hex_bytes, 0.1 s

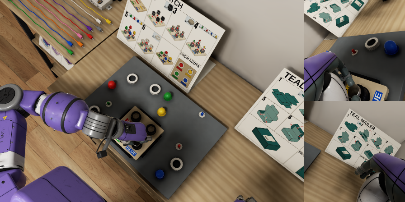R 180 719 17, 0 100 0, 77 0 63, 96, tips 15 -12 123, 21 106 124, 4 106 125, -13 107 122. L -57 929 263, 0 100 0, -99 0 -16, 10, tips 18 -28 106, 18 -63 108, 7 -44 65, -10 -42 58. Base. Camera 987, 0 91 42, 100 0 0

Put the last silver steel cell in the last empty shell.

8008008008008008000008008008008008008008008008008008008007F77FE816800800800EFE800800800800800800800800800800800800800800800
